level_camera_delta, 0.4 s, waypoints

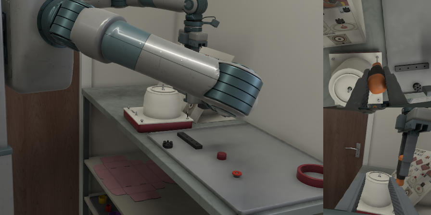R 95 355 1477, -42 5 91, 91 0 42, 50. L 122 352 1610, 0 100 0, 46 0 -89, 29. Base. Camera 554, 2 28 96, 100 -5 0

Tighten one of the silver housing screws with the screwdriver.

R500500500 L503500498500376500490 B500500500
